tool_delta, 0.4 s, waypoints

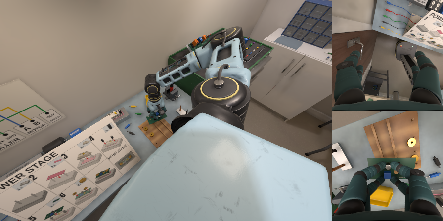R -47 604 383, 5 100 -6, -89 2 -45, 6, tips 19 -10 131, 19 13 131, -19 13 131, -19 -14 131. L -516 229 -245, 0 100 0, 50 0 87, 112, tips 19 66 131, 19 -66 131, -19 -66 131, -19 66 131. Base. Head -60 56. Camera 1498, 0 83 56, 100 0 0

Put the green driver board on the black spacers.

R466538471498496573494t500509496i500484493m500483493r500517493 L501500500 B500500500
